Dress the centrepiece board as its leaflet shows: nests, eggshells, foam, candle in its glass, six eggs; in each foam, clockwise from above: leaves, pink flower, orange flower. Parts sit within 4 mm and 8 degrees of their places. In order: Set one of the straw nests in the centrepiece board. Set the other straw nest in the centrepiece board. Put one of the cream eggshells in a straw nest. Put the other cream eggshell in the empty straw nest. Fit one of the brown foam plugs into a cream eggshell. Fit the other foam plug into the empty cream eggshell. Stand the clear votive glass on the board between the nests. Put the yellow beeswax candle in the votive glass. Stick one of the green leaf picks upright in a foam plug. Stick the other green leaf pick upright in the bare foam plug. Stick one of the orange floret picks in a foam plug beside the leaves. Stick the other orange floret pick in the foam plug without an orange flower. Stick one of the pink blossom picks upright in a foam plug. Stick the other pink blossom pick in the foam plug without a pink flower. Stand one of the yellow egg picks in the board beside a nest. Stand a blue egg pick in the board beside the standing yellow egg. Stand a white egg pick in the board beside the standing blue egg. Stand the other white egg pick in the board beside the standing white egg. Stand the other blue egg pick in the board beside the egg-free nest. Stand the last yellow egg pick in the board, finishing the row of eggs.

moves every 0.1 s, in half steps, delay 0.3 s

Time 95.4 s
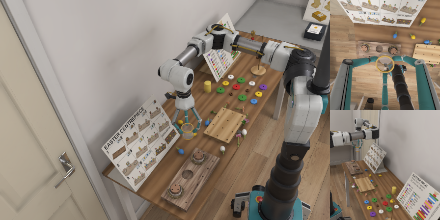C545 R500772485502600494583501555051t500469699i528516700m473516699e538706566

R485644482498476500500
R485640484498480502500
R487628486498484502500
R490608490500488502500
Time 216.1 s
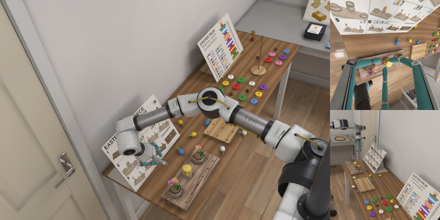C545 R467793473531589534589460522032t500477700i519511699m481511699e529699466

R570478587511554537500
R573484583509556537500
R575486578507556537500
R576488576505558538500
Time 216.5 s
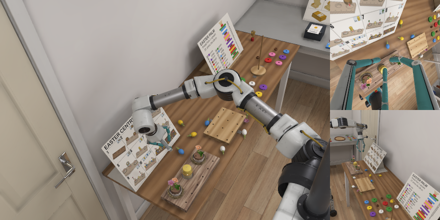C545 R477788490521592533598481490033t500477700i520511699m481511699e549694480

R576488574505558538500e619498542
R576492574502560536500
R578492572500560536500
R580496571498560537500
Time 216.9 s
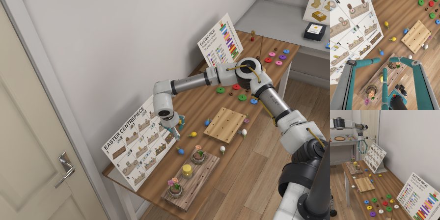C545 R491786507509595531587508452033t500477700i520511699m481511699e571693490

R579496569496560537500
R581496569494560538500
R581496567492560538500
R581498567490560536500
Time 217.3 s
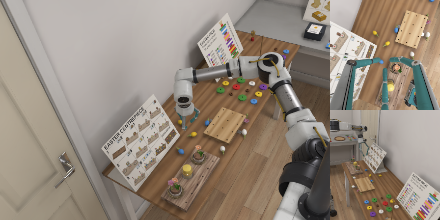C545 R502786519499596529564523427033t500477700i520511699m481511699e593696494

R583500567488560537500
R582504565488560535500
R584504564486560535500
R586506562484560535500
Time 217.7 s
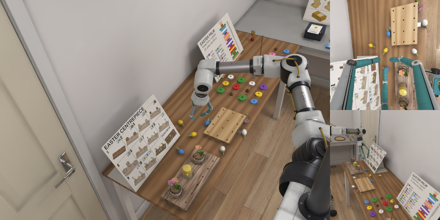C545 R516786531487596526526529408033t500477700i520511699m481511699e614702494

R588508562482558534500
R592512559480558534500
R592514559479556532500
R595518556477556532500
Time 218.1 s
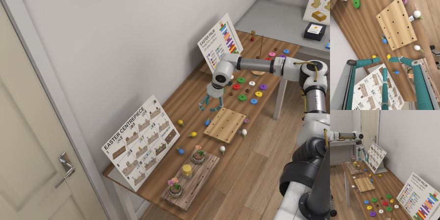C545 R532787545474594524479519404033t500477700i520511699m481511699e632709490

R596522552477554532500
R600530547475552531500
R601534541475550529500e547524469
R604544535474548527500e543526468
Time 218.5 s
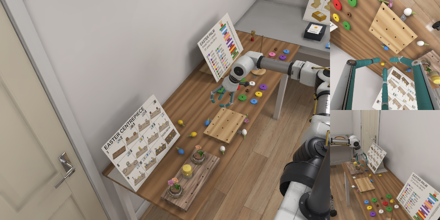C545 R546790554465591522449501414033t500477700i520511699m481511699e645714484

R604550524474546527500
R603560510474544527500
R603570498474542525500
R602578492474538523500e525502481
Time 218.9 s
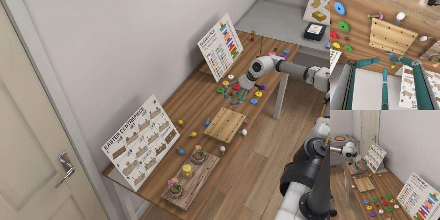C545 R564797562455587520427477435033t500477700i520511699m481511699e654718478

R598582491475536521500e513494492
R584584493479530518500e496490503
R564580497484524513500e480496516
R531568501491516508500e468498526
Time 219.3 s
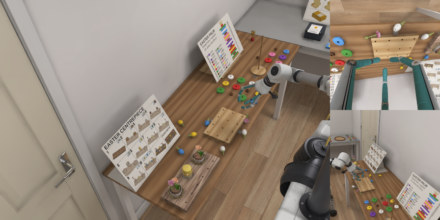C545 R582810562447583517419456461033t500477700i520511699m481511699e660719473

R503550504495510505500e460500529
R488528500
R490508500500502500500
hold
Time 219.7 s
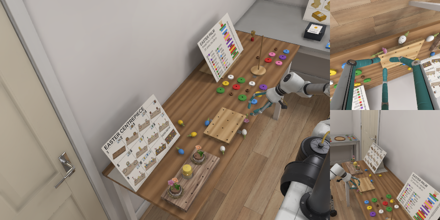C545 R592826563443580517419447477033t500477700i520511699m481511699e657718476

hold
R499494494
hold
hold
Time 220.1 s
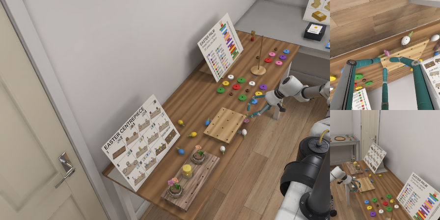C545 R591827563443580518418447478033t500477700i520511699m481511699e655718477

hold
R499494494
R497492492
hold
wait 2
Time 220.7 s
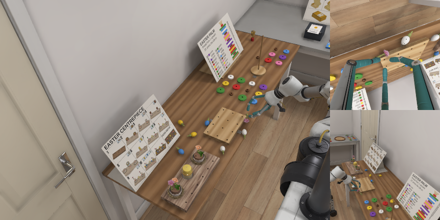C545 R590827563443580518418447478033t500477700i520511699m481511699e655718477

R499496494
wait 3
R498510486500504500500
R495526481500508500500
R490538477498512500500e484498515
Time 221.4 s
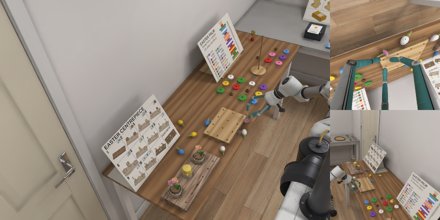C545 R590827563443580518418447478033t500477700i520511699m481511699e655718477

R485540482500512500500e477500518
R482536489e469506522
R481528497e467510522
R486518500
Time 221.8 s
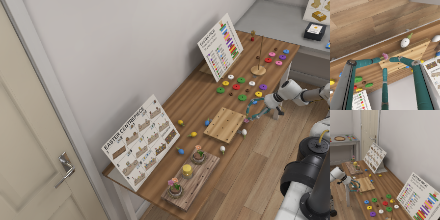C545 R588834560444580520417446483033t500477700i520511699m481511699e654718477

R488510502500500500500
R494504499
hold
hold
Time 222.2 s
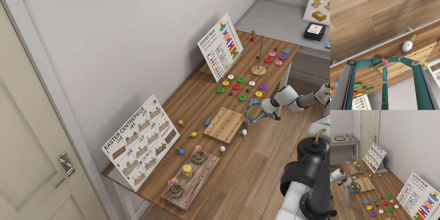C545 R586839561444580521417447484033t500477700i520511699m481511699e651719480

hold
Rt500505500i496498500m504498500
hold
Rt500505500i496498500
Rt500505500i496498500m503498500
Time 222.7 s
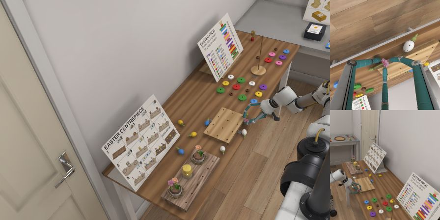C545 R585839561444580521417447484032t500478699i520511699m481511699e650719480

Rt500505500i496498500m503498500
Rt500505500i496497500m503498500
Rt500500499i500499500m504498501
Rm504498500
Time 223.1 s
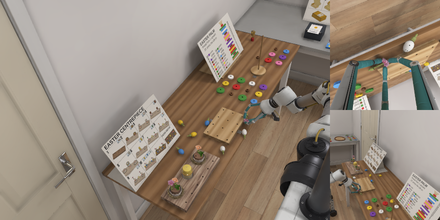C545 R585839561444580521417447484021t500485700i515509699m485509699e650719480

Rt500499500m505497500
Rt500502500i496498499m503498499
Rt500506499i491495497m508495497
Rt500508497i489494496m510494496
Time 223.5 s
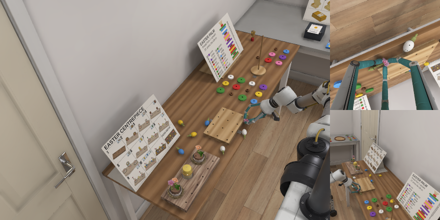C545 R585839561444580521417446484019t500485699i515508700m487508700e650719480

R501490496t500506498
R501476496
R494454499t500502500i494495498m503502500
R484436501
